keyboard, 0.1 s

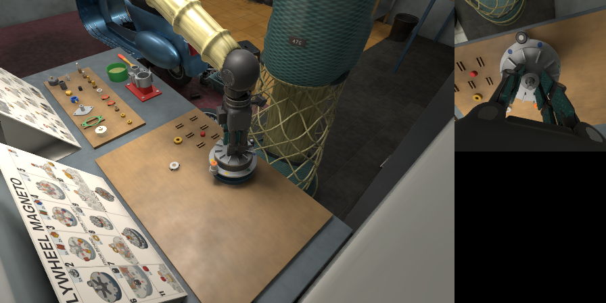R 37 543 523, 0 100 0, 23 0 -97, 35. Base. Camera 655, 2 74 67, 100 -3 0

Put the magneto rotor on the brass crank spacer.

> a5 r12 q1
